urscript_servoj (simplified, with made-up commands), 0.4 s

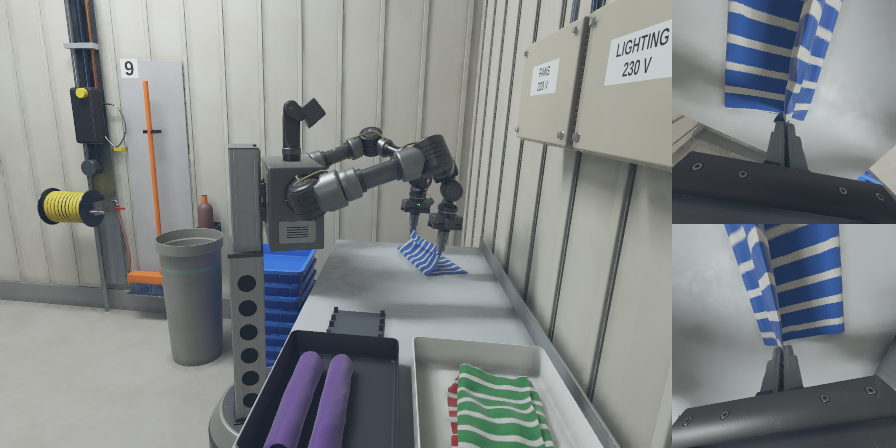R joints 113 13 -119 85 -71 30 70, 560 -143 98, -10 1 -99, 99 0 -10, 3. L joints 112 9 -119 83 -70 31 72, 560 119 97, -10 0 -99, -99 0 10, 2. Torso joints 624. Base. Camera -124 -1482 558, 21 94 -25, 98 -22 1
right: servoj([1.9663, 0.2200, -2.0694, 1.4755, -1.2315, 0.5210, 1.2250])
right: rq_move(249)
left: servoj([1.9634, 0.1608, -2.0684, 1.4459, -1.2221, 0.5343, 1.2579])
left: rq_move(250)
set_torso([0.624])
set_base([0.000, 0.000, 0.0000])

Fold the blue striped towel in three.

right: servoj([1.9166, 0.1766, -2.1126, 1.3509, -1.2109, 0.5268, 1.1523])
right: rq_move(255)
left: servoj([1.9129, 0.1134, -2.1180, 1.3116, -1.2027, 0.5495, 1.1795])
left: rq_move(255)
set_base([0.000, 0.000, -0.0001])
